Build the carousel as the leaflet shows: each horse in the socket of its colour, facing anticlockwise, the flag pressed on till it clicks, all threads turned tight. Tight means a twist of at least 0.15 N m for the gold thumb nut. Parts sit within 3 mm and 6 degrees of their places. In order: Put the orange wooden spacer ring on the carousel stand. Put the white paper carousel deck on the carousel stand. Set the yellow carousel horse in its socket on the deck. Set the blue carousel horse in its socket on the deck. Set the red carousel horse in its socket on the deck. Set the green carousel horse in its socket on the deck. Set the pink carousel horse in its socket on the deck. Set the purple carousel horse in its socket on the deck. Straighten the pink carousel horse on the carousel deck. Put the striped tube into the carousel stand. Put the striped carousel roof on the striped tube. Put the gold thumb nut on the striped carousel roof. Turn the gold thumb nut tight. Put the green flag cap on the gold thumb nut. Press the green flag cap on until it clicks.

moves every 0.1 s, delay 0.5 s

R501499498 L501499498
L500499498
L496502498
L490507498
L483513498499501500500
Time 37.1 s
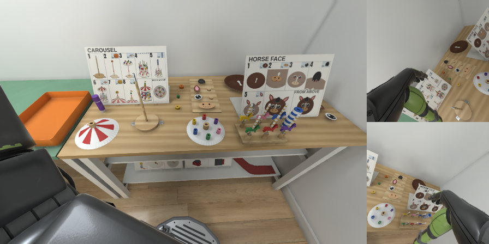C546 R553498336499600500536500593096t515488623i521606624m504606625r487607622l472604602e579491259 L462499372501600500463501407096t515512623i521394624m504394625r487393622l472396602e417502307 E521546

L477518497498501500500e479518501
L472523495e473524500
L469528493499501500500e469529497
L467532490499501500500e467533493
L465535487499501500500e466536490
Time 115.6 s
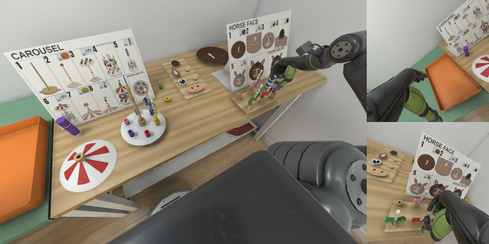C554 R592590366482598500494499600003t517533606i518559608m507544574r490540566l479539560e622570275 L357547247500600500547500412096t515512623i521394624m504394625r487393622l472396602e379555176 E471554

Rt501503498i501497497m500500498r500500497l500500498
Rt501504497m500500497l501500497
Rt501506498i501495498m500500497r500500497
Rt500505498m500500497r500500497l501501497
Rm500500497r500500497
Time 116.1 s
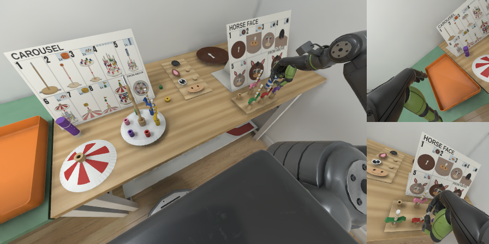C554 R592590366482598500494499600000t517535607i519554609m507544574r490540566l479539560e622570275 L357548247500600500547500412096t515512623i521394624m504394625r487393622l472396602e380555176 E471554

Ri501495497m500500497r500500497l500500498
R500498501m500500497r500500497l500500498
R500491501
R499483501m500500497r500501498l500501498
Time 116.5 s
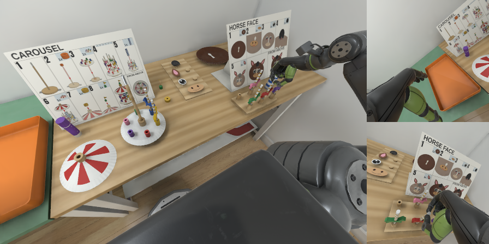C554 R592590366482598500494499600000t518535606i519554608m507544570r490540562l479540556e622570275 L357547247500600500547500412096t515512623i521394624m504394625r487393622l472396602e379555176 E471554

R499479501
R499480500
R499488500m500501498r500501499l500501498
hold
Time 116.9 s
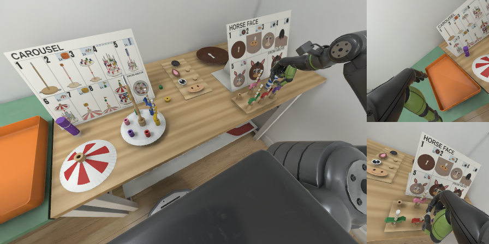C554 R592589366482598500494499600000t517535606i519554608m507544567r490540559l479540554e622569275 L357547247500600500547500412096t515512623i521394624m504394625r487393622l472396602e379555176 E471554

hold
Rr499501499
hold
hold
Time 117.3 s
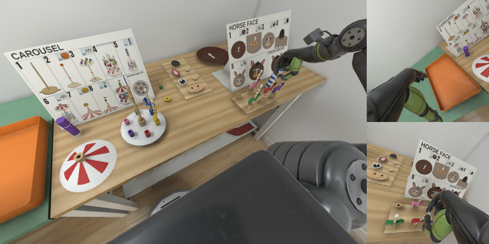C554 R592581366482598500494499600000t517535606i519554608m507544564r490541558l479541552e623567278 L357547247500600500547500412096t515512623i521394624m504394625r487393622l472396602e380555176 E471554

R499489501
R499476501e499497511
R499462501e498493518
R499452501e497488523
R495447500500500500500e495484528
R488448497
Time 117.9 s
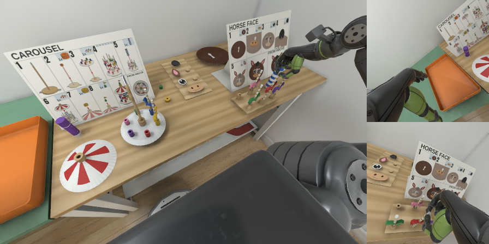C554 R592581366482598500494499600000t517535606i519554608m507545563r490542556l478542551e623567278 L357547247500600500547500412096t515512623i521394624m504394625r487393622l472396602e379555176 E471554

R475456492501500500500
R462466487
R453480483501501499500
R449492481
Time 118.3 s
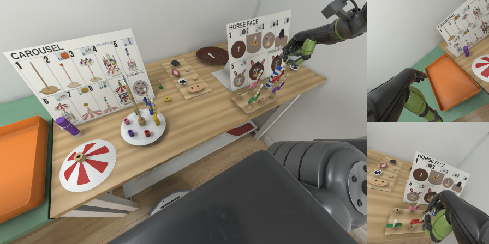C554 R591563366482598500494499600000t517535606i519554608m507545563r490542556l478542551e621562288 L357547247500600500547500412096t515512623i521394624m504394625r487393622l472396602e379555176 E471554

R448498481
R447500481
R447500481500500500500
R447499481
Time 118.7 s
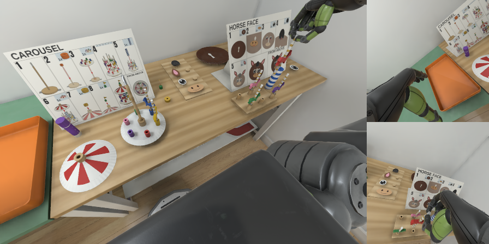C554 R577546360482598502494497600000t517535606i519554608m507545563r490542556l478542551e619555297 L357547247500600500547500412096t515512623i521394624m504394625r487393622l472396602e380555176 E471554

R447499481501500500500
R448500481e478476528
R448500481e473471528
R448499481
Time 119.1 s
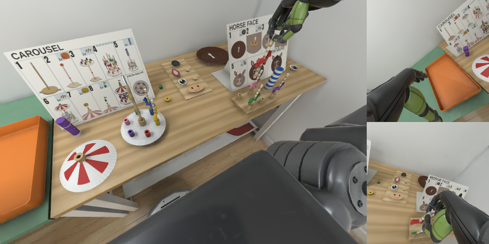C554 R554545352483599502495497600000t517535606i519554608m507545563r490542556l478542551e615550304 L357548247500600500547500412096t515512623i521394624m504394625r487393622l472396602e380555176 E471554

R447500481500500501500
R448503481
R449508480501500500500e457467520
R450513481e457463512
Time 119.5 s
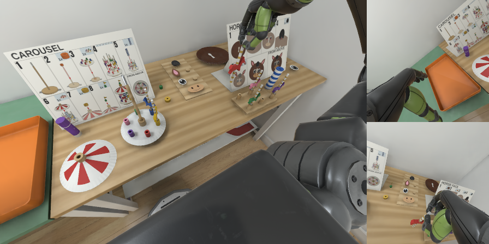C554 R532545343484599503495496600000t517535606i519554608m507545563r490542556l478542551e605539317 L357547247500600500547500412096t515512623i521394624m504394625r487393622l472396602e380555176 E471554

R452518482e455466509
R454523482e451476511
R456528483501500501500
R458531484
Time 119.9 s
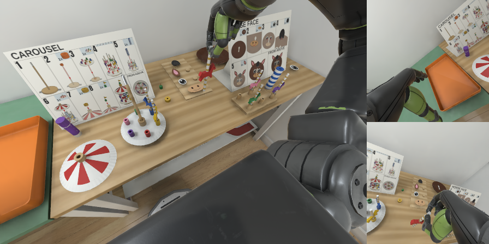C554 R509547334484599504495495600000t517535606i519554608m507545563r490542556l478542551e587525328 L357547247500600500547500412096t515512623i521394624m504394625r487393622l472396602e380554175 E471554

R459531484
R460529485500500500500
R467525487t502504499r500501500
R475520490e463502498
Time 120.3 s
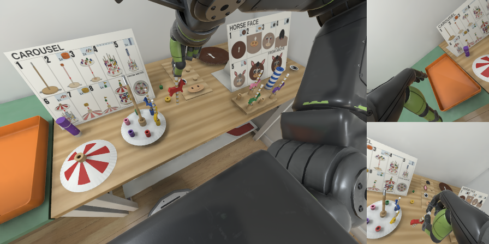C554 R491556328485599505496494600000t517535606i519554608m507545563r490542556l478542551e565514333 L357548247500600500547500412096t515512623i521394624m504394625r487393622l472396602e380555176 E471554

R486517494
R496515497
R500509499
hold
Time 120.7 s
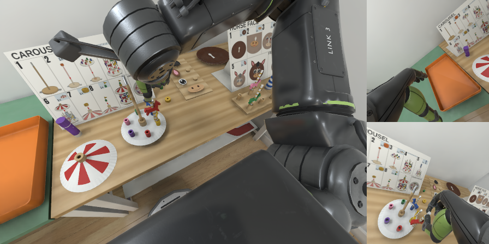C554 R473569321485599506496494600000t517535606i519554608m507545563r490542556l478542551e542514336 L357548247500600500547500412096t515512623i521394624m504394625r487393622l472396602e380555176 E471554

hold
hold
hold
hold
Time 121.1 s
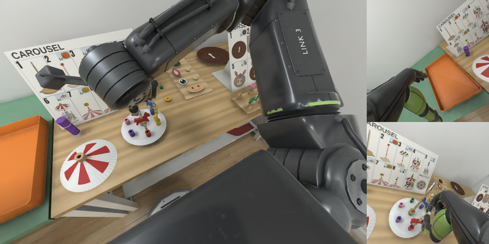C554 R468576319485599506496494600000t519535606i519554608m507545563r490543556l478542551e535516336 L357548247500600500547500412096t515512623i521394624m504394625r487393622l472396602e380554176 E471554

hold
hold
R503499500
hold
hold
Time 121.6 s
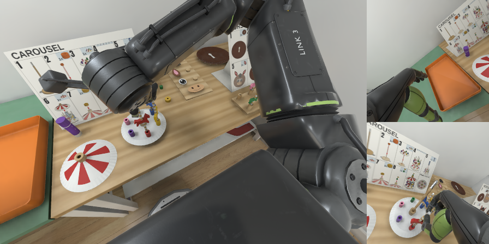C554 R467576319485599506496494600000t519535606i519554608m507545563r490543556l478542551e535516336 L357548247500600500547500412096t515512623i521394624m504394625r487393622l472396602e380554176 E471554

R502499500
hold
hold
R500500500500496500500
R500501500500492500500
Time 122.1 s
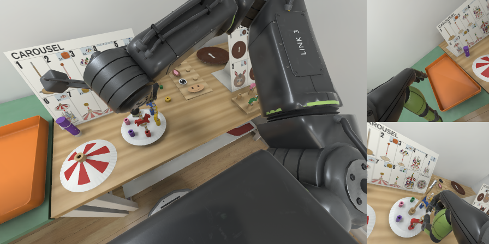C554 R468576319485599506496494600000t519535606i519554608m507545563r490543556l478542551e536516336 L357548247500600500547500412096t515512623i521394624m504394625r487393622l472396602e380554176 E471554

R501502500500493500500
R501504500500495501500
R500506500
R501507500
R501509500
R501511500
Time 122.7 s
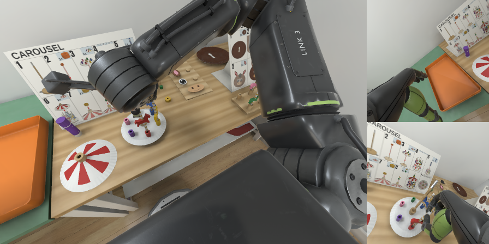C554 R468577319485599505489494599000t519535606i519554608m507545563r490543556l478542551e538517337 L357548247500600500547500412096t515512623i521394624m504394625r487393622l472396602e380554176 E471554

R501511500
R501510500
hold
R501501500t500504498
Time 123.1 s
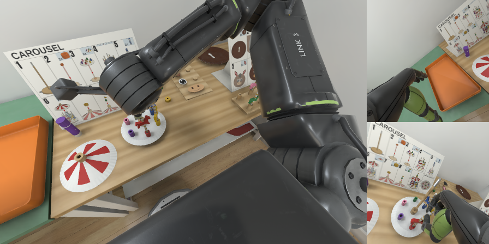C554 R468580319484599504486493599000t519535606i519554608m507545563r490543556l478542551e538519338 L357548247500600500547500412096t515512623i521394624m504394625r487393622l472396602e380554176 E471554

hold
hold
hold
Rt500502499i500497498
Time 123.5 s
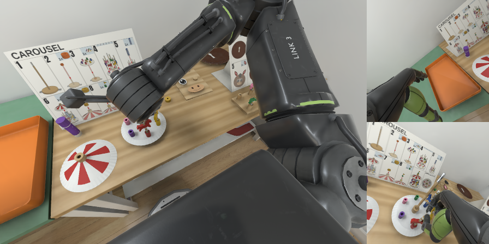C554 R468584319484599504486494599000t519535606i519554608m507545563r490543556l478542551e536521339 L357548247500600500547500412096t515512623i521394624m504394625r487393622l472396602e380554176 E471554

Rt501500500i500499500
Rt500498500i500502500
Rt500496500i500505500
Rt499492501i499511499m500499503r500499502l500499501
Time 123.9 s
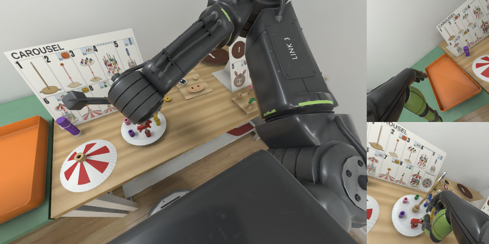C554 R468584319484599504486493599000t518535606i519554608m507545563r490543556l478542551e536521339 L357548247500600500547500412096t515512623i521394624m504394625r487393622l472396602e380554176 E471554

Rt499495500i499509499m500499507r500500504l501498505
Rt499499500i499505500m500498507r500500504l500499504
Rm499500506r500499503l501498503
Rt500502500i500499500m499500505r500497504l500499504
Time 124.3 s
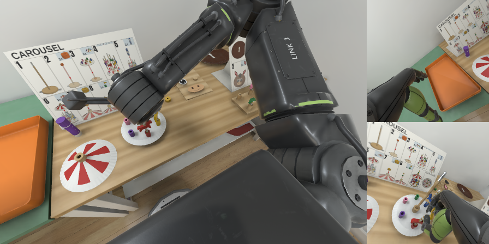C554 R468584319484599504486494599002t518534606i519555608m507545563r490543556l478542551e536521339 L357548247500600500547500412096t515512623i521394624m504394625r487393622l472396602e380554176 E471554

Ri500499500r500498504l501499504
Rm500500502r500499503l500501503
Rr500500502l500500502
R501494500
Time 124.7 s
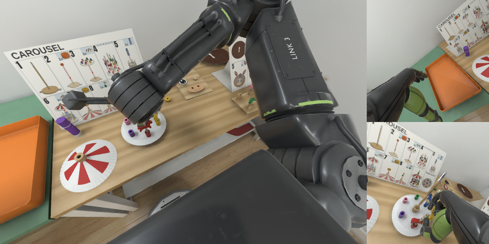C554 R468584319484599504486493599011t517529607i518565608m507543570r490543560l478540555e536521339 L357548247500600500547500412096t515512623i521394624m504394625r487393622l472396602e380554176 E471554

R501484500r500500501
R509480507e517489497
R523482519
R535487529
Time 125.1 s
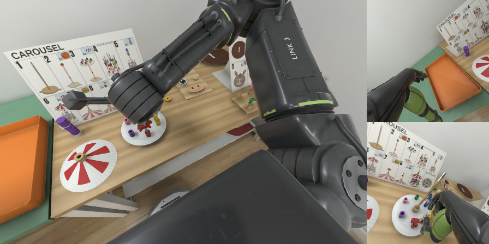C554 R468584319484599504486493599009t518530607i518564608m506543574r490540565l478539559e536521339 L357548247500600500547500412096t515512623i521394624m504394625r487393622l472396602e380554176 E471554

R541491535500500499500
R542493536
R542494536e562517489
R541494535e559518484
